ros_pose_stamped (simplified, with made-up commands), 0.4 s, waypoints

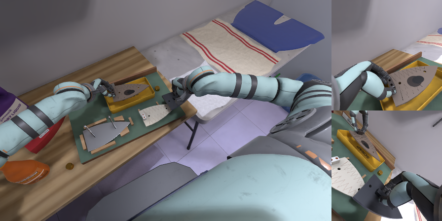R 395 -279 96, 0 0 -100, 100 -2 0, 8, tips 12 27 105, 17 47 106, 3 49 105. L 539 -52 91, -7 -53 -84, -99 13 0, 19, tips 12 -23 104, 17 -55 106, 3 -54 105. Base. Camera 88 -37 621, 43 -27 -86, -49 -87 3
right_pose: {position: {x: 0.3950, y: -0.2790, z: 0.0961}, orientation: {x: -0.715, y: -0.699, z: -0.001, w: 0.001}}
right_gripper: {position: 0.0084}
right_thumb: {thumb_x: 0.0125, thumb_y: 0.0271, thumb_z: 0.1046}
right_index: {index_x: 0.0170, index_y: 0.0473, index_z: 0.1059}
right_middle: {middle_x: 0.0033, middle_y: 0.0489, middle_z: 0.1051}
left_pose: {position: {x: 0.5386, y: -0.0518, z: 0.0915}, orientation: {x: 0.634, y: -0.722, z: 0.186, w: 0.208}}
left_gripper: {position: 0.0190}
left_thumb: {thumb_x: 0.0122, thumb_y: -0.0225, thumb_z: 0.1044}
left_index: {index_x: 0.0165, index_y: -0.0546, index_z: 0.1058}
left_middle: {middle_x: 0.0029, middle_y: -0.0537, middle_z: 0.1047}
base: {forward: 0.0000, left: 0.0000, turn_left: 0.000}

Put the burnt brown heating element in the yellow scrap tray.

right_pose: {position: {x: 0.3947, y: -0.2786, z: 0.0975}, orientation: {x: -0.715, y: -0.699, z: -0.001, w: 0.001}}
right_gripper: {position: 0.0000}
right_thumb: {thumb_x: 0.0143, thumb_y: 0.0406, thumb_z: 0.1004}
right_index: {index_x: 0.0166, index_y: 0.0357, index_z: 0.1015}
right_middle: {middle_x: 0.0036, middle_y: 0.0456, middle_z: 0.1028}
left_pose: {position: {x: 0.5380, y: -0.0507, z: 0.0808}, orientation: {x: 0.639, y: -0.717, z: 0.187, w: 0.207}}
left_gripper: {position: 0.0041}
left_thumb: {thumb_x: 0.0147, thumb_y: -0.0447, thumb_z: 0.0964}
left_index: {index_x: 0.0171, index_y: -0.0374, index_z: 0.0997}
left_middle: {middle_x: 0.0032, middle_y: -0.0461, middle_z: 0.1021}
